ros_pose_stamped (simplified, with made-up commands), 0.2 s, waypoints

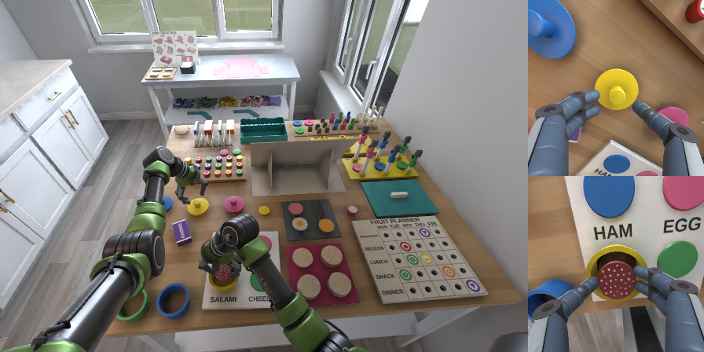R 449 111 940, -1 0 -100, -3 -100 0, 48, tips 0 -32 145, 12 32 146, -12 33 146. L 758 244 941, 1 -1 -100, 51 -86 1, 44, tips 0 31 145, 12 -30 146, -12 -30 146. Base. Camera 116 -2 1691, 70 -3 -71, -5 -100 0
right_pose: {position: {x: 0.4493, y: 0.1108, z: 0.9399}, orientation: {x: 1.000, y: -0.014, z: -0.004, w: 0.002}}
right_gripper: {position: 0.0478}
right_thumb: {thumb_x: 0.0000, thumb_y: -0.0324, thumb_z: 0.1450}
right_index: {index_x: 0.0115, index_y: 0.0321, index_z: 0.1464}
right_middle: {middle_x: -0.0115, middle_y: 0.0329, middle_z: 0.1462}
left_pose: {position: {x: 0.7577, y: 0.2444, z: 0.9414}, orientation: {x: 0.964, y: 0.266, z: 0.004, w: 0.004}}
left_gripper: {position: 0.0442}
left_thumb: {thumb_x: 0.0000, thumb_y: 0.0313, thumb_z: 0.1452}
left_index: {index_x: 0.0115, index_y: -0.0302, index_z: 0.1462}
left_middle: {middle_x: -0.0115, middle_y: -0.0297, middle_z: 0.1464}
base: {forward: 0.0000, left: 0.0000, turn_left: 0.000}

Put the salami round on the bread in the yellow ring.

right_pose: {position: {x: 0.4491, y: 0.1110, z: 0.9388}, orientation: {x: 1.000, y: -0.014, z: -0.003, w: 0.002}}
right_gripper: {position: 0.0334}
right_thumb: {thumb_x: 0.0000, thumb_y: -0.0304, thumb_z: 0.1450}
right_index: {index_x: 0.0115, index_y: 0.0306, index_z: 0.1464}
right_middle: {middle_x: -0.0115, middle_y: 0.0306, middle_z: 0.1461}
left_pose: {position: {x: 0.7577, y: 0.2447, z: 0.9414}, orientation: {x: 0.964, y: 0.266, z: 0.004, w: 0.004}}
left_gripper: {position: 0.0441}
left_thumb: {thumb_x: 0.0000, thumb_y: 0.0314, thumb_z: 0.1451}
left_index: {index_x: 0.0115, index_y: -0.0305, index_z: 0.1464}
left_middle: {middle_x: -0.0115, middle_y: -0.0297, middle_z: 0.1463}
base: {forward: -0.0001, left: -0.0002, turn_left: 0.000}
